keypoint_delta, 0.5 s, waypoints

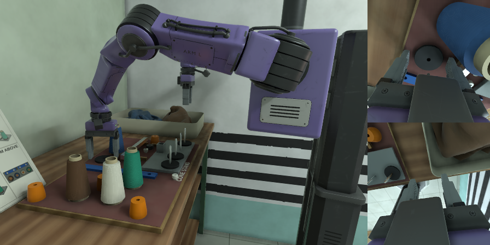R 21 157 1075, 0 100 0, 22 0 98, 50. L -272 307 762, 0 100 0, 100 0 5, 76. Base. Camera 341, 1 23 97, 100 -3 0

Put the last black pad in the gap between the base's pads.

R500500500 L500507500500500500500499500 B500500500
